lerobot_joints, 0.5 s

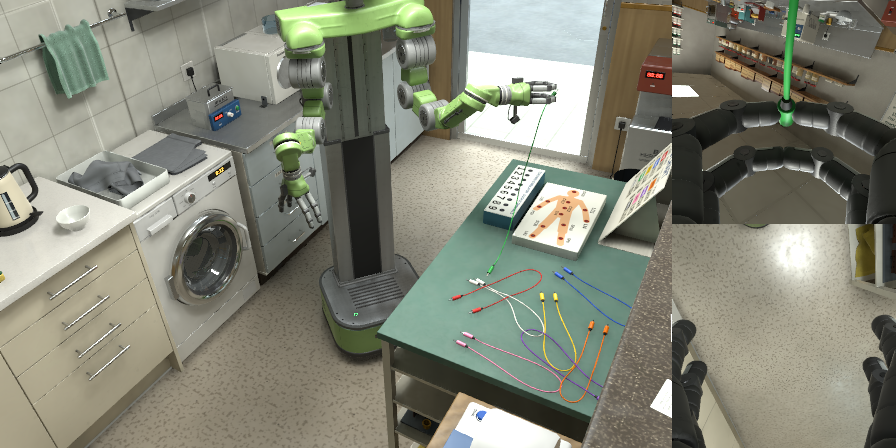R joints 26 -36 95 56 114 157 58, 398 -343 1010, -2 3 -100, 87 48 0, 126, tips 18 -74 147, 18 74 147, -18 74 147, -18 -74 147. L joints 4 -6 78 58 -48 -103 5, 520 472 1322, 11 99 -8, -97 9 -23, 6, tips 19 12 131, 18 -10 131, -18 -6 130, -18 6 130. Torso joints 776. Base. Camera 2033 -578 2111, -80 17 -57, 27 96 -9
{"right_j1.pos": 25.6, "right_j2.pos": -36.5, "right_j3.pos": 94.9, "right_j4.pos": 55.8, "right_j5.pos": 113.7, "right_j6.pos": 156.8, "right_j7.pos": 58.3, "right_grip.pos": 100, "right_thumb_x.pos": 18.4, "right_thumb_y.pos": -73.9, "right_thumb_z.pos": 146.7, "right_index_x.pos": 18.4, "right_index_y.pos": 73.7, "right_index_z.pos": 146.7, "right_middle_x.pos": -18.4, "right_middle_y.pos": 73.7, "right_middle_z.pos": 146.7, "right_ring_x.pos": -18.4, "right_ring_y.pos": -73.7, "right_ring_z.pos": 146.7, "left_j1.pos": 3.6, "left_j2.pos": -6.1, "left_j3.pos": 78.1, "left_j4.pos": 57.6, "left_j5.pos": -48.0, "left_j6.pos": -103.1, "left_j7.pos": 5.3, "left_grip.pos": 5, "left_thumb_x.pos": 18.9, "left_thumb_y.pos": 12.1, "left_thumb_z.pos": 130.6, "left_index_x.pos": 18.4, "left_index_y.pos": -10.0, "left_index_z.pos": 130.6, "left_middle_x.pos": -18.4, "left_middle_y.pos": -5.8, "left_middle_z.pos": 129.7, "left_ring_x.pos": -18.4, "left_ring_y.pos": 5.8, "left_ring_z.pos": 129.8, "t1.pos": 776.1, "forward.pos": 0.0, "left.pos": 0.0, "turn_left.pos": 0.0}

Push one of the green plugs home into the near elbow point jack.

{"right_j1.pos": 25.6, "right_j2.pos": -36.5, "right_j3.pos": 94.9, "right_j4.pos": 55.9, "right_j5.pos": 113.7, "right_j6.pos": 156.8, "right_j7.pos": 58.3, "right_grip.pos": 100, "right_thumb_x.pos": 18.4, "right_thumb_y.pos": -73.8, "right_thumb_z.pos": 146.7, "right_index_x.pos": 18.4, "right_index_y.pos": 73.6, "right_index_z.pos": 146.7, "right_middle_x.pos": -18.4, "right_middle_y.pos": 73.6, "right_middle_z.pos": 146.7, "right_ring_x.pos": -18.4, "right_ring_y.pos": -73.6, "right_ring_z.pos": 146.7, "left_j1.pos": 9.9, "left_j2.pos": -13.1, "left_j3.pos": 77.2, "left_j4.pos": 65.7, "left_j5.pos": -36.9, "left_j6.pos": -98.2, "left_j7.pos": 20.1, "left_grip.pos": 0, "left_thumb_x.pos": 18.0, "left_thumb_y.pos": 7.6, "left_thumb_z.pos": 128.1, "left_index_x.pos": 18.4, "left_index_y.pos": -1.6, "left_index_z.pos": 126.0, "left_middle_x.pos": -18.4, "left_middle_y.pos": -0.8, "left_middle_z.pos": 126.7, "left_ring_x.pos": -18.4, "left_ring_y.pos": 0.8, "left_ring_z.pos": 126.8, "t1.pos": 776.1, "forward.pos": -0.2, "left.pos": 0.1, "turn_left.pos": 0.0}
